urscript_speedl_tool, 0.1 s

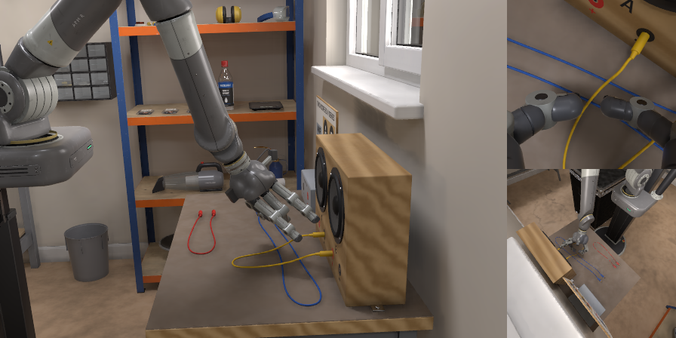R 44 453 1170, 48 85 20, 53 -10 -84, 16, tips 0 -20 157, 30 124 157, 0 19 160, -30 124 157. Camera 537, -1 26 96, 100 3 0

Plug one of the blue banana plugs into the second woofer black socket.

speedl(in_tool([0.029, -0.134, -0.006, 0.27, -0.13, -0.66]), a=5)
rq_move(228)
set_thumb([0.000, 0.000, 0.000])
set_index([0.000, 0.000, 0.000])
set_middle([0.000, 0.000, 0.000])
set_ring([0.000, 0.000, 0.000])
